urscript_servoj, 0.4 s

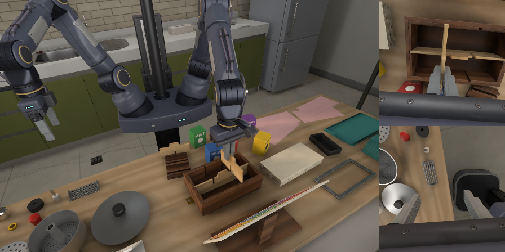R joints 37 4 21 99 -22 72 -105, 375 -382 252, 1 0 -100, -100 -8 -1, 76. L joints -26 44 -24 86 -6 52 22, 536 139 118, 5 1 -100, 17 -98 0, 4. Torso joints 476. Base. Camera 983 -80 599, -79 17 -58, 26 96 -7
servoj([0.6381, 0.0689, 0.3661, 1.7309, -0.3762, 1.2624, -1.8292]) # right
rq_move(79) # right
servoj([-0.4605, 0.7715, -0.4137, 1.5095, -0.1033, 0.9074, 0.3848]) # left
rq_move(245) # left
set_torso([0.476])
set_base([0.000, 0.000, 0.0000])

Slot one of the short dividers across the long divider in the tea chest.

servoj([-0.4552, 0.7776, -0.4094, 1.5134, -0.0991, 0.9002, 0.3829]) # left
rq_move(254) # left
